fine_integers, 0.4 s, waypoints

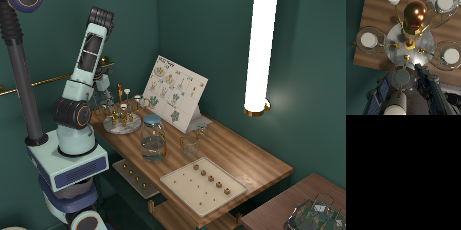R 342 400 945, 17 9 -98, 44 -90 0, 66. Base. Camera -392 -1197 1894, 51 70 -51, 80 -59 -2
34226,40009,94508,-30014,-7025,-2940,6572,0,0,0

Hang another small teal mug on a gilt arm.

34326,39912,94309,-30028,-7025,-2938,8496,2,-1,0
